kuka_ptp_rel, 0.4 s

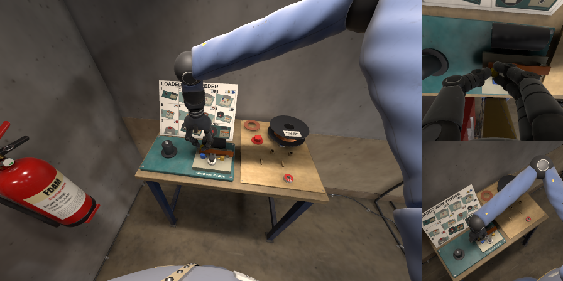R joints 112 6 -110 110 -69 14 -78, 622 131 87, 3 -4 -100, 1 -100 4, 3, tips 0 -14 176, 15 10 178, -15 14 178. Torso joints 605. Camera 137 10 614, 70 11 -71, 15 -99 0

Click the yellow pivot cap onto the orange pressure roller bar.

PTP_REL {A1 -0.72, A2 -0.18, A3 -0.46, A4 -0.16, A5 0.29, A6 -0.79, A7 -0.03}
GRIP(0.0)
